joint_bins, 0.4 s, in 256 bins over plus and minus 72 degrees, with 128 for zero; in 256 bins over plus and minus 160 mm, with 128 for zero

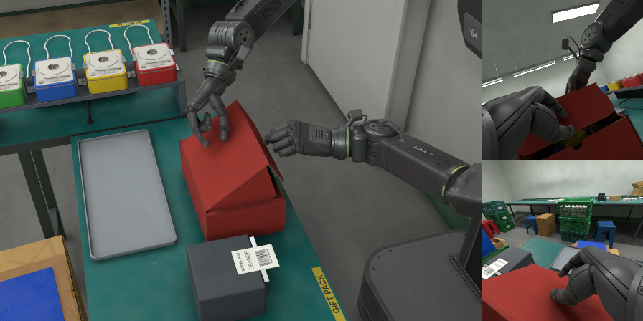R joints 84 25 -96 63 106 -30 39, 678 -24 146, -12 67 -73, 99 8 -8, 13, tips 11 20 105, 13 55 105, 5 36 62, -8 34 56, -18 32 50. L joints 63 35 -96 108 -33 -56 122, 569 1 126, 63 -47 -62, -70 0 -72, 8, tips 13 -24 105, 13 -52 105, 5 -37 62, -8 -34 55, -18 -33 50. Torso joints 707. Base. Camera 878 851 852, -21 -73 -65, -96 29 -1

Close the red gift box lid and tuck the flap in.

127 130 126 133 125 131 132 38 129 131 128 128 128 128 128 128 128 128 128 128 128 128 128 125 126 126 120 118 129 135 33 128 128 128 128 127 128 128 128 128 128 128 128 128 128 128 128 128 128 128
